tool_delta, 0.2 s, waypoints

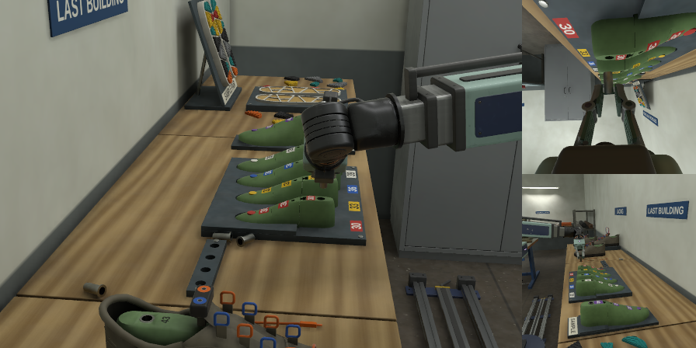R 121 389 1118, 8 55 83, -100 0 10, 18. Camera 517, 1 34 94, 100 -2 0

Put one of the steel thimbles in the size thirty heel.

R500502509500492500482
